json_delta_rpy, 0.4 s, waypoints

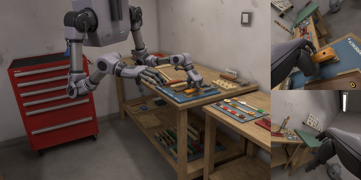R 494 -250 276, 53 18 -83, 82 13 56, 96, tips 15 -12 123, 26 105 124, 5 106 125, -16 106 122, -40 102 103. L 422 316 41, -1 0 -100, -94 34 0, 18, tips 15 -24 108, 23 -68 109, 5 -45 63, -12 -43 56, -28 -41 51. Base. Camera 987 -949 606, -60 71 -36, 78 61 -8

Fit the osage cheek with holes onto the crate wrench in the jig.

{"right": {"position": {"x": 0.0, "y": -0.1, "z": 0.0}}, "left": {"position": {"x": 0.1, "y": 0.2, "z": -10.5}, "grip": 0.03, "thumb": {"thumb_x": 3.2, "thumb_y": -18.1, "thumb_z": -6.3}, "index": {"index_x": -2.0, "index_y": 17.1, "index_z": -8.5}, "middle": {"middle_x": 0.0, "middle_y": -0.1, "middle_z": 0.0}, "ring": {"ring_x": 0.1, "ring_y": 0.0, "ring_z": -0.1}, "little": {"little_x": 0.2, "little_y": -0.1, "little_z": 0.0}}, "base": {"forward": -0.1, "left": 0.1, "turn_left": 0.0}}
